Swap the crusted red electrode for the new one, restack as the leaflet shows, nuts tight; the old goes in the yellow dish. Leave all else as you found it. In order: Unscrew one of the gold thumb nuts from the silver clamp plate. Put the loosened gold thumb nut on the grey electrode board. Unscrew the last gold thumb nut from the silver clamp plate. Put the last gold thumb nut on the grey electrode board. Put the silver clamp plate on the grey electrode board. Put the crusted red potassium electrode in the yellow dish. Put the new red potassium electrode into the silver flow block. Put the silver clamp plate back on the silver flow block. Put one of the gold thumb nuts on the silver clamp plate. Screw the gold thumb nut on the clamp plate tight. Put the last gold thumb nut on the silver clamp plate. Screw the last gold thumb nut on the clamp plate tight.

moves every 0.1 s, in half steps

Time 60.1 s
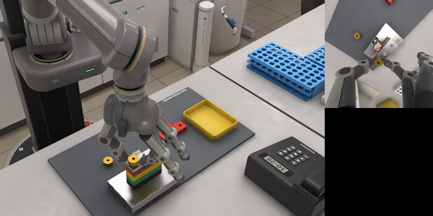C540 R482660399500600500595500467028t500473676i530608669m500523677r470608670e421586476

R500500500500598500500i500509494m500502500r500508494
R498500500500598500500i500512491r500512491
R500500502500598500500t500501500i500514489m500501501r500515489
R500500500500598500500t500505500m500497501
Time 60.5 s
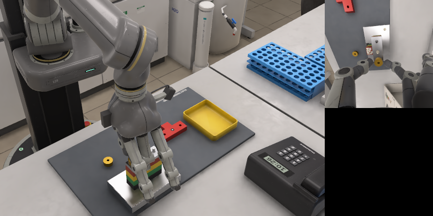C540 R482660399500600500546500411030t500472676i530619661m500525678r470620661e424586478

R500500500500598500500
R500498500500592500500t500505500m500495500
R500498500500578500500t500502499m500497499
R500500500500542500500t500506498i500496503m500490497r500499501
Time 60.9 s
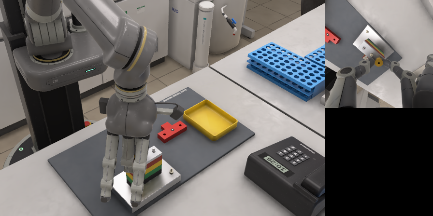C540 R482660399499600500485500401023t500476676i530625657m500522678r470623658e427585480

R500500500500486498500t500510496i500493506m500483494r500495504
R500500500500442498500t500513495i500493506m500480492r500491507
R500498500500416500500t500512496i500492506r500492507e483502490
R500498500500404500500t500513496i500492506r500492506
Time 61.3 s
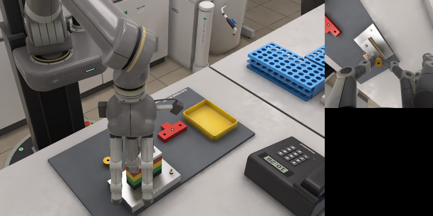C540 R482660399500600500512500401018t500478675i530617664m500519677r470616664e425585479

R500498500500402500500i500492506r500492505
R500500500500402500500i500492505r500492505
R500500500500400500500i500492505r500492505
R500500498500400500500t500512496i500492505m500482493r500492505
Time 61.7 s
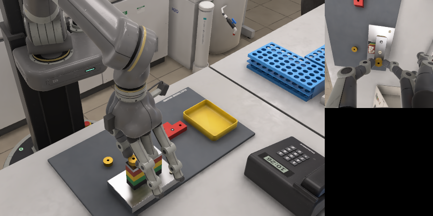C540 R482660399500600500577500436018t500478675i530607670m500519677r470606671e422586477

R500500498500402500500i500492504m500483493r500493504
R500498498500402500500t500511496m500484494
R500500498500410500500t500505498i500499500m500492497r500501500e485508489
R500500498500426500500t500500499i500505497m500501500r500504498
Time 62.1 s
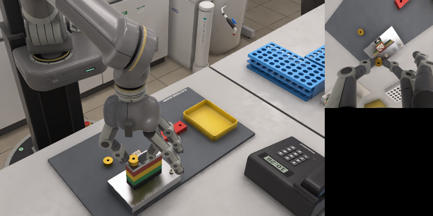C540 R482660399500600500600500497018t500478675i530599674m500519678r470600674e420587475

R500500498500468500500t500499500m500502500r500503498
R502500498500524500500t500497500m500502500
R502500500500566500500t500496500m500503500
R500500500500588500500t500496500i500501500m500503500
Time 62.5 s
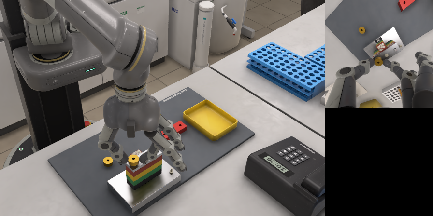C540 R482660399500600500600500496024t500475675i530604672m500522678r470603672e420587475

R500500500500596500500
R500500500500598500500i500503499m500502500r500503498
R500500500500600500500i500511493m500502500r500512493
R500498502500598500500t500499500i500514490m500502500r500516489e507496507
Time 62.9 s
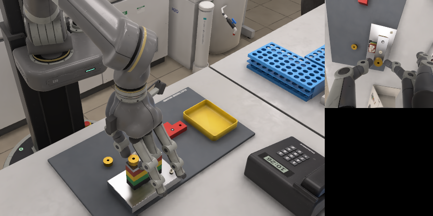C540 R482660399500600500577500436029t500472676i530607671m500525678r470605671e423586477

R500498500500598500500t500503500i500516487m500496500r500517487
R500500500500598500500t500504500i500511491
R500500500498596500500
R500500500498586500500t500504500m500496500r500503497
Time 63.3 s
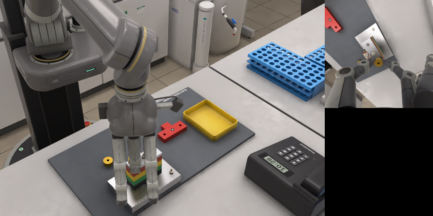C540 R482660399500600500503500400023t500475675i530625657m500522678r470624658e426585479

R500500500500570500500t500501500m500499500
R500500500500522500500t500504498i500498502m500492497r500499501
R500500500500470500500t500509497i500494505m500484494r500493506
R498500500500432500500t500512496i500492507m500480492
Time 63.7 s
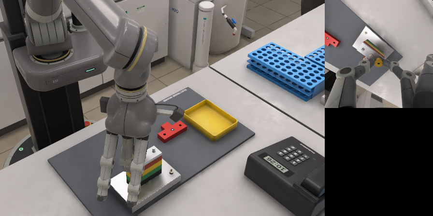C540 R482660399500600500484500401020t500477675i530623659m500519677r470623659e427585480

R498498500500410500500t500512496i500492506r500493506
R498498500500402500500t500513496i500492506r500492506e481504488
R498498500500402500500i500492506r500492506
R498498500500402500500i500492505r500492506
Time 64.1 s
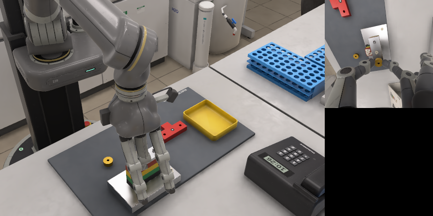C540 R482660399500600500553500415018t500477675i530613667m500519677r470613667e423585478

R500500500500402500500i500492505r500493505
R500500498500402500500i500493504r500495503
R500498498500402500500i500492504r500499501
R500498498500404500500
